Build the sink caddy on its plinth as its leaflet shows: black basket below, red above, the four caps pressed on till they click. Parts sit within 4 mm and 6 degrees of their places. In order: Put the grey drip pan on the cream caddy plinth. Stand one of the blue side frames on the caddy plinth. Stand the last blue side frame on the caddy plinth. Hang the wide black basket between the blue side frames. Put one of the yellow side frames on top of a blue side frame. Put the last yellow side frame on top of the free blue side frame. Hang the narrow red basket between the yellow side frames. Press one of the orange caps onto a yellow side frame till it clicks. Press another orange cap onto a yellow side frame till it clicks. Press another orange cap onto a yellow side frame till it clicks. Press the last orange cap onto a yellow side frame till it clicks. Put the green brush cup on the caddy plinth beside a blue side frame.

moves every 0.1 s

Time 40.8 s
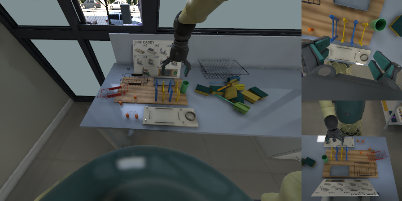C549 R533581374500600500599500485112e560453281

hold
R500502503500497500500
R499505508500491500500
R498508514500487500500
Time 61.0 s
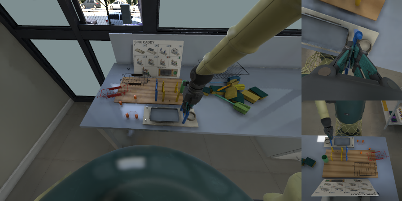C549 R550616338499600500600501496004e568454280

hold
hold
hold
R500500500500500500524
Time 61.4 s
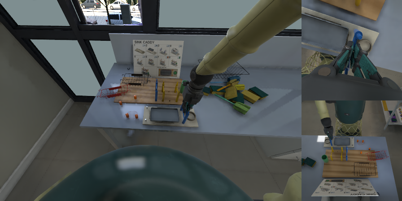C549 R550616338499600500600501496005e568454280

R499500500
hold
hold
hold
hold
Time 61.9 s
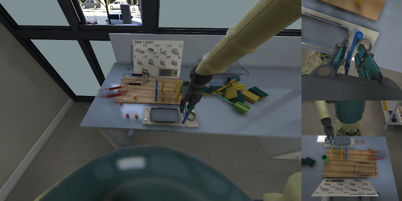C549 R550616338499600500600501496030e567454281

R500491500
R500481500
R499470500
R498464501
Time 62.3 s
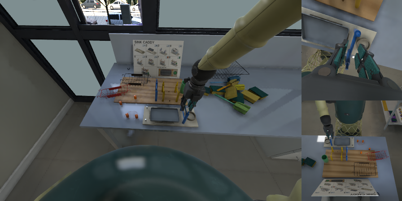C549 R550608338499600500600501496030e569451273

R495470505
R492483509
R487494516
R482499520
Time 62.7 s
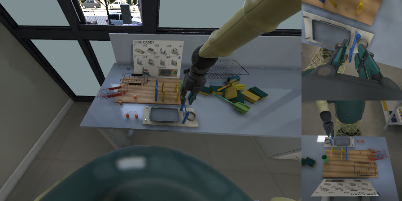C549 R547599341499600500600501496030e569449268

R480500522
R479501524
R473501530
R467501537
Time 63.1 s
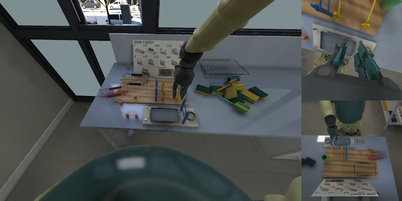C549 R536599353499600500600501496030e562452277

R464501540
R465501540
R465502540501500500500
R466503540
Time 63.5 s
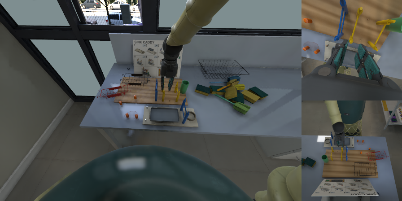C549 R521600370500600500600500496030e551458290

R468509535
R474515529500500500500e484519528
R486518517
R495517507
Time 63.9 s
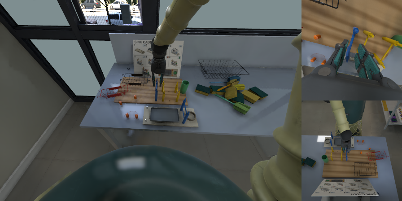C549 R510606382500600499600500496030e543466301

R499510500
R500503499
R500500500501500500500
hold
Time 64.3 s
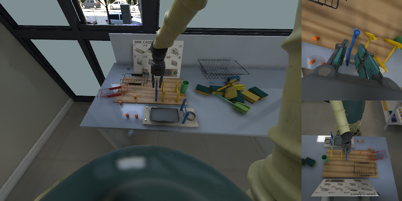C549 R509608383500600500600500496030e542467303

hold
hold
R500507500
R500515500
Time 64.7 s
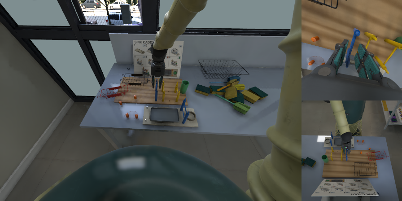C549 R509610383500600500600500496030e542468304

R500519500
R500517500
R500511500
hold
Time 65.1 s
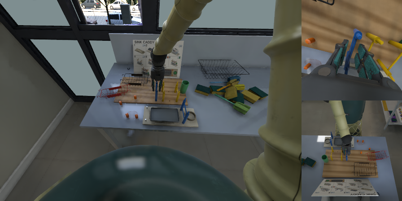C549 R509617383500600500600500496030e541471308

hold
R500499499500500500470
hold
hold
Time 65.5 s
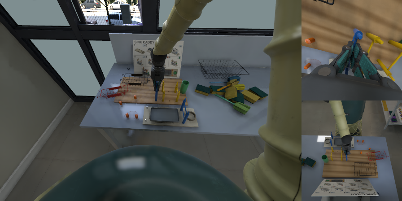C549 R509616383500600500600500496005e541471307

hold
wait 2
R500491500
R499483499
R497478492
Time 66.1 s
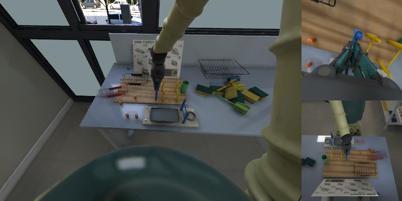C549 R509613383500600500600500496005e541469305

R494480485
R492486480
R490494475
R486497466
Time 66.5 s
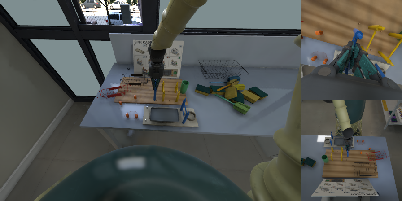C549 R506607374500600500600500496005e540463297

R483497456
R481496450e493485472
R480497450e503487477
R481500452e505490481
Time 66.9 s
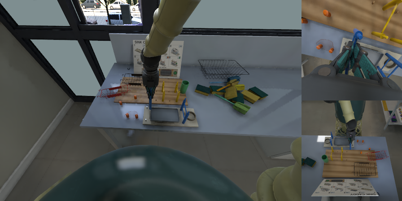C549 R498606354500600501600500496005e537457285

R483502457e508493487
R488504470e507497495
R494506485
R497506494
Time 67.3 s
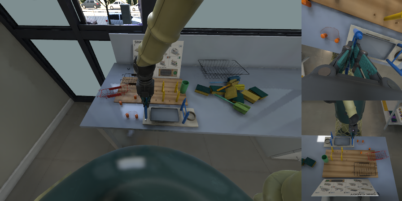C549 R493607340500600501600500496005e538455281

hold
hold
hold
hold
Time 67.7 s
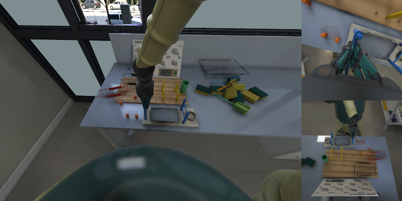C549 R493608340500600500600500496005e537455282

hold
R499500500500499499500
R499501499
R499503499
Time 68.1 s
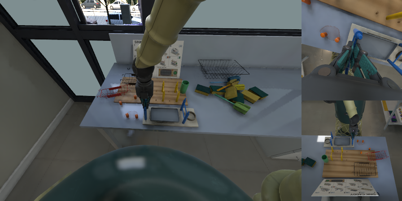C549 R492609339501600500600499497005e537455282

R500505500
R500506500
R500506500
R500505500
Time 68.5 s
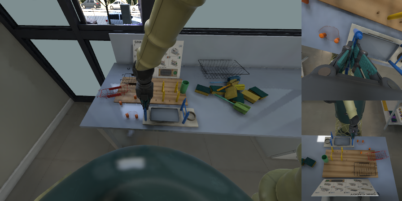C549 R492611340501600500600499497005e535456283

R500505500
R500505500
R500506499
R500506499
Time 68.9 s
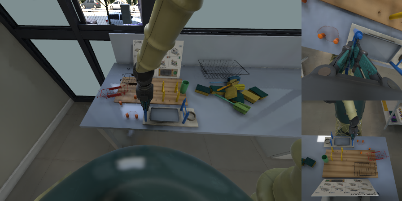C549 R492614340501600500600499497005e534457285

R500505499
R500505500e502503508
R500506500e504504510
Re503503506
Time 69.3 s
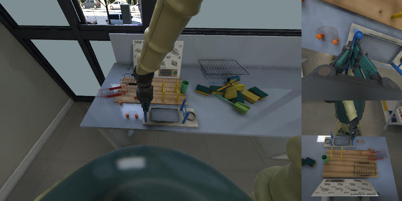C549 R492616340501600500600499497005e534459287

R500500500
hold
hold
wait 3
R500500499500500500524
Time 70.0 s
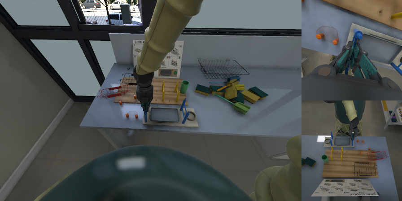C549 R492616340501600500600499497005e534459287

hold
hold
hold
hold
hold
